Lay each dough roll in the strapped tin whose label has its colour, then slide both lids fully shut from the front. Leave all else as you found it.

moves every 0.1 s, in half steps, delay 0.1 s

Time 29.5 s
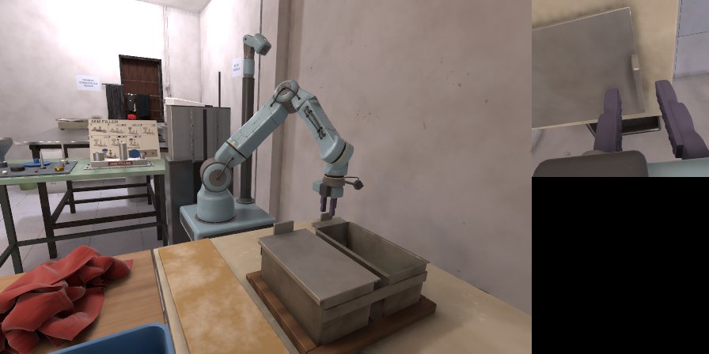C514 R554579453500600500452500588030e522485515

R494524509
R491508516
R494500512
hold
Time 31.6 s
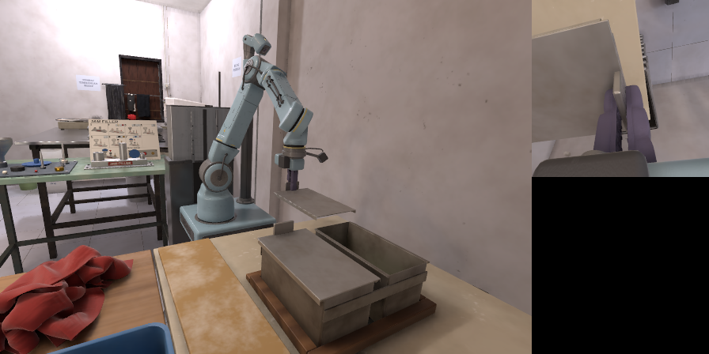C514 R519556443501600500456500590005e492466509

hold
hold
hold
R502500499497500499500
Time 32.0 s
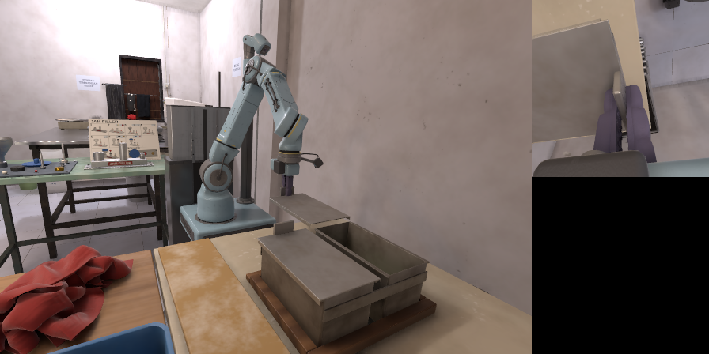C514 R517559442500600500455500589005e493466508

R504500495
R505500489499500498500
R505498487
R505500489
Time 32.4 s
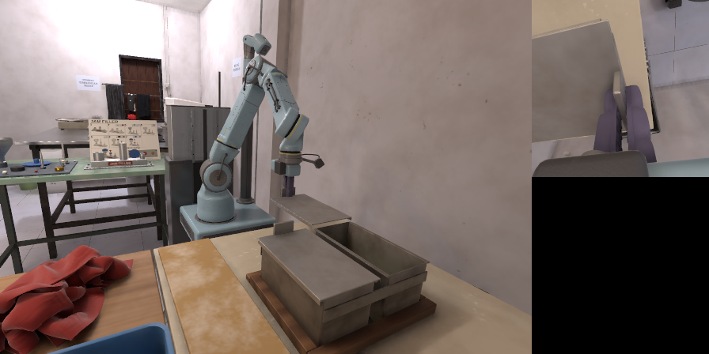C514 R517559441501600499455501589005e494466508

R504502492
R504504492
R505506494
R503508493
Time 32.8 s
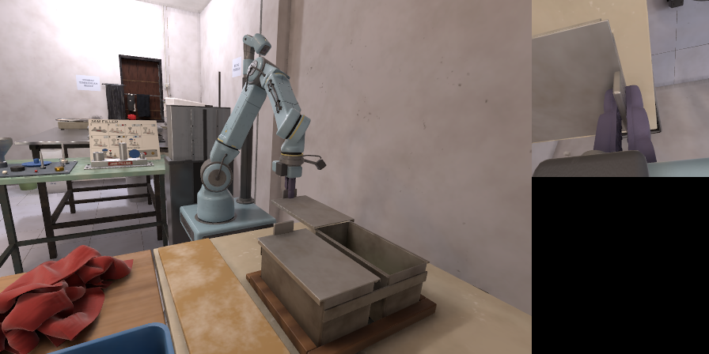C514 R518560439501600499455501589005e496467506

R503506493
R504502492
R506500491
R505500489
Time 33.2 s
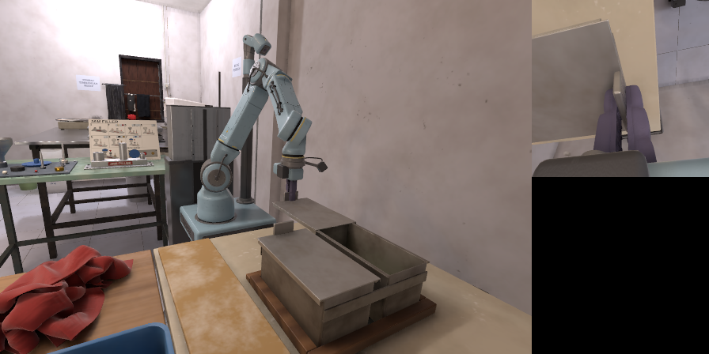C514 R519561437501600499455501589005e498468505

R505498489
R504498492
hold
hold
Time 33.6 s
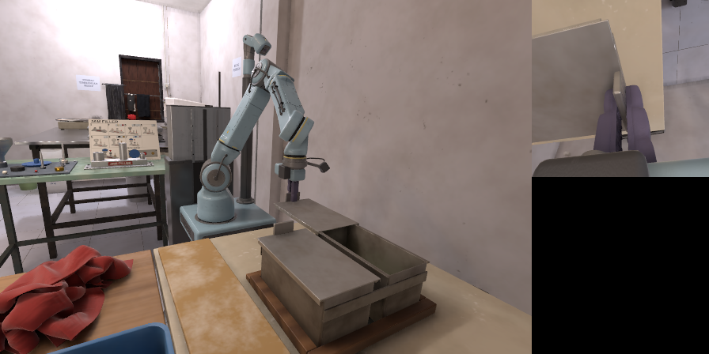C514 R520561435501600499456501590005e500469504

hold
R512498475
R525496449
R536498426
R539496422
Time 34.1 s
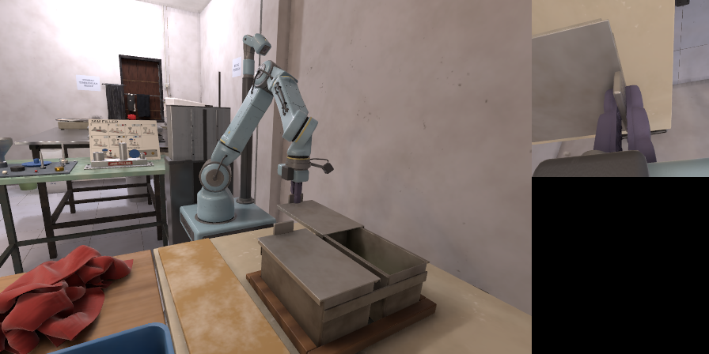C514 R523560430501600500455501590005e504472500

R543498414
R545498413
R543500414
R539498419
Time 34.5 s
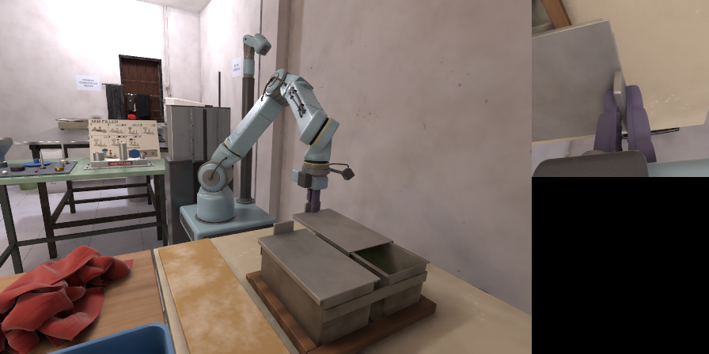C514 R532560412500600500455500590005e514480486

R529498441
R522500458
R514498471
R511498480
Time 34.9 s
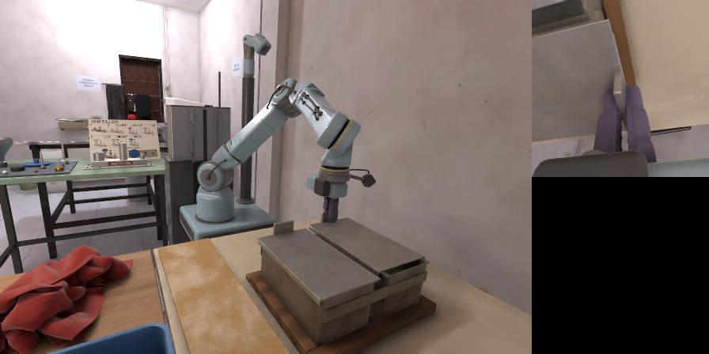C514 R539560398501600500455500590005e519488475

R506498488
hold
hold
R504500495497500499514
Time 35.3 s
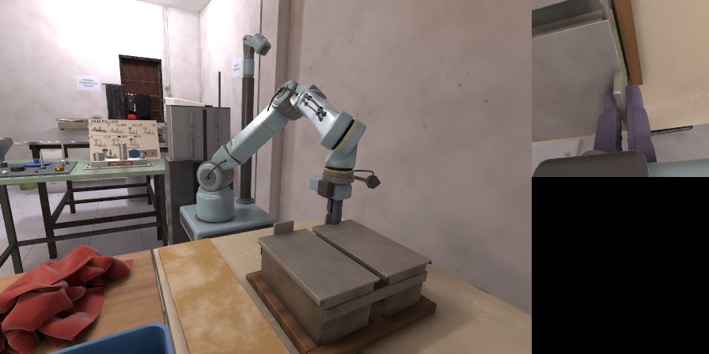C514 R539560396500600500455500589005e520490472

hold
R502498499
R498494501e502500506
R501486497e502500503
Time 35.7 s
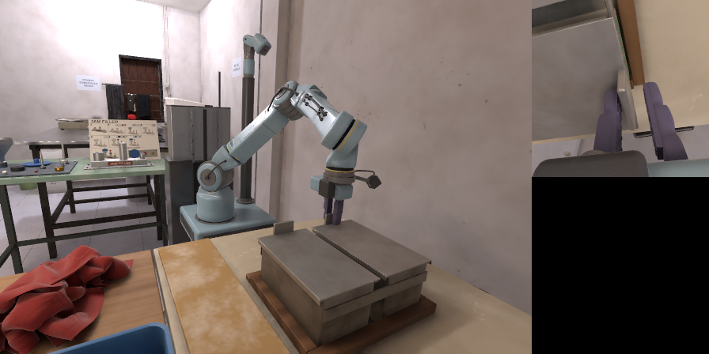C514 R540560396500600499455501589020e520490473

R502476496
R500454500
R494438512500500500520
R476438546
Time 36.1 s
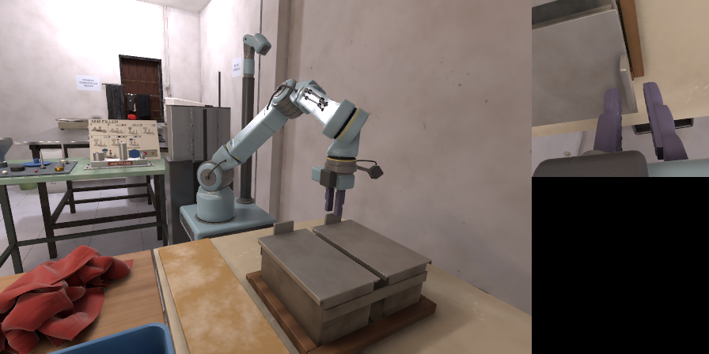C514 R540552395501600499455501589020e519488473

R459444582
R450452603
R449462601e431438589
R457472586
